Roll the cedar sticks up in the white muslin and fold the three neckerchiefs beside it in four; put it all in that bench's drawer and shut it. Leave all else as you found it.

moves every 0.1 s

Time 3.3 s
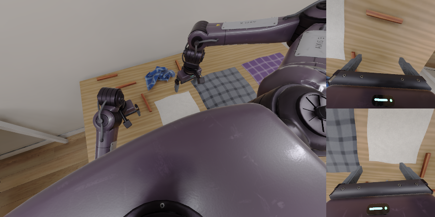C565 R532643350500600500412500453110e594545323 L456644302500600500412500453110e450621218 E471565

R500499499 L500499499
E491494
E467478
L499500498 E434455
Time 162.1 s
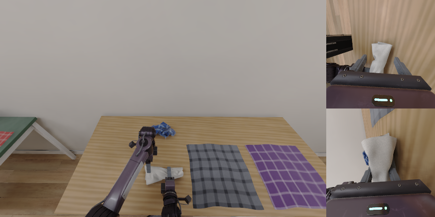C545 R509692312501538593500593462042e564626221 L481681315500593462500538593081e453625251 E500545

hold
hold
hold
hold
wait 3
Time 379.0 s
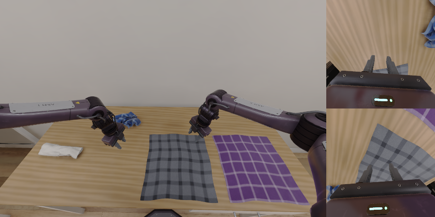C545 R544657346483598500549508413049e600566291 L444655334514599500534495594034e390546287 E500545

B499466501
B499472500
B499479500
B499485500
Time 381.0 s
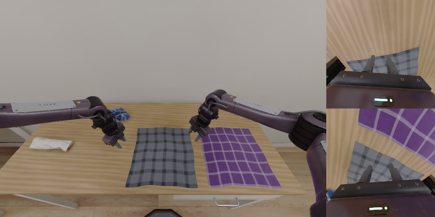C545 R544657347483598500549508413049e600566292 L444656335514599500534496594034e392547287 E500545

hold
hold
hold
hold
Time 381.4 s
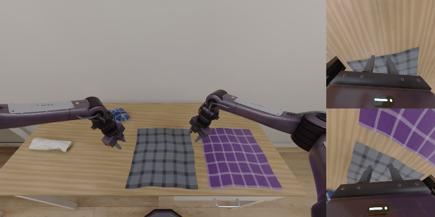C545 R544656346483599500549509413049e601566292 L444655334514599500534495594034e391546287 E500545

hold
hold
R500500501500498500500 L501500502500502500500
R499500502501496499497 L503500504501505501500
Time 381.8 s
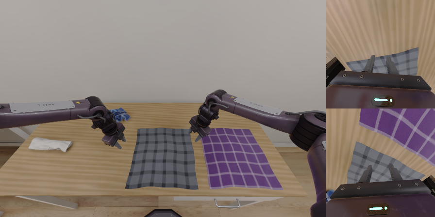C545 R544657346483599500549508413049e601566291 L444656334514599500534495594034e392546287 E500545

R498501506501492498500 L507502510501509502500
R497503510501489497500 L509504516501512502500
R497505514501487497500 L510506521501515502500
R497505515502485496500 L510506522501516503500
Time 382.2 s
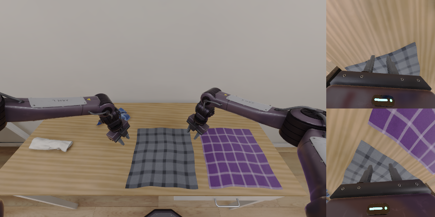C545 R543658350486599498561507421047e594566296 L447657340511599499549495587034e400547294 E500545

R496505515502485496495 L511505522502517503500e527510518
R496505514502485497500 L511505521502517503500e526513516
R496504514502485497496 L510506521501516503500e530510517
R497504514502485496500 L511506522501517503500e534508517
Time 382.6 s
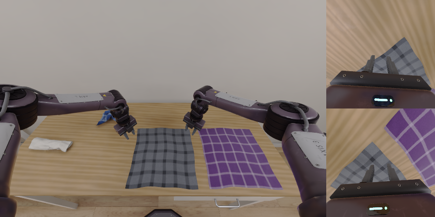C545 R542661358492600498580505440037e584565301 L453661351506600498572497569034e411550301 E500545

R497505515502485496497 L512506523502517503500
R497506515501485496495 L511506522502517503500
R496506514501485497500 L510506521502517502500e531515509
R497506512502486498500 L510506520501516502500e532520506
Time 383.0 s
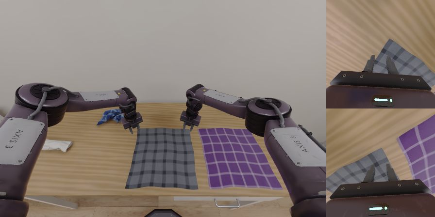C545 R540664365498600499592501460032e571565304 L457664362502600499588499547034e425554305 E500545

R498508510502486498500 L508508516501516502500e531521505
R499509509501486499500 L507509514501517501500e530520503
R500509508500486500500 L505510513500517500500e532521501
R500510507500487500500 L506510512500517500500e535523499
